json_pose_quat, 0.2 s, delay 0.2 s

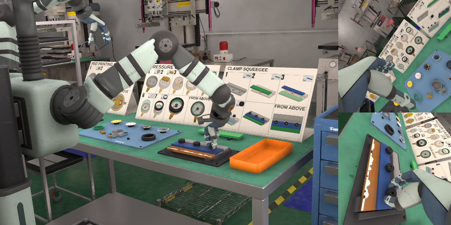R 482 -381 847, 0 0 -100, 59 81 0, 18, tips 12 24 104, 20 53 104, 6 56 105, -8 36 47. L 442 122 1218, 0 0 -100, -100 0 0, 81, tips 13 10 103, 18 -89 104, 3 -89 105, -11 -90 102. Base. Camera -610 -1126 1298, 74 63 -24, 64 -77 -6
{"right": {"position": [0.482, -0.381, 0.847], "rotation": [0.000, -0.308, -0.951, 0.001], "gripper": 0.018, "thumb": [0.012, 0.024, 0.104], "index": [0.020, 0.053, 0.104], "middle": [0.006, 0.056, 0.105], "ring": [-0.008, 0.036, 0.047]}, "left": {"position": [0.442, 0.122, 1.218], "rotation": [0.000, 0.707, -0.707, -0.001], "gripper": 0.081, "thumb": [0.013, 0.010, 0.103], "index": [0.018, -0.089, 0.104], "middle": [0.003, -0.089, 0.105], "ring": [-0.011, -0.090, 0.102]}, "base": [0.000, 0.000, 0.000]}

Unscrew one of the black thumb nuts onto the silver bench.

{"right": {"position": [0.482, -0.383, 0.846], "rotation": [0.000, 0.151, -0.989, 0.000], "gripper": 0.003, "thumb": [0.012, 0.040, 0.099], "index": [0.019, 0.050, 0.103], "middle": [0.005, 0.045, 0.102], "ring": [-0.008, 0.035, 0.048]}}
